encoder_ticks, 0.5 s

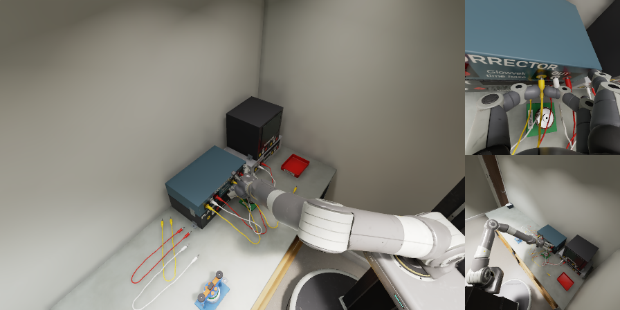R joints -1 64 -53 109 -11 -14 142, 499 -541 137, 19 -76 -63, -80 -49 35, 4, tips 0 -16 158, 30 94 177, 0 12 161, -30 94 176. Torso joints 821. Base. Camera 671 211 1017, -15 -73 -67, -98 20 -1
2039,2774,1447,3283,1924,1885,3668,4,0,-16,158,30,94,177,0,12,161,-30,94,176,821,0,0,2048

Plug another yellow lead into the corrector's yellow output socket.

2047,2777,1449,3266,1915,1893,3673,0,0,5,143,30,94,177,0,-22,133,-30,94,177,822,0,0,2048
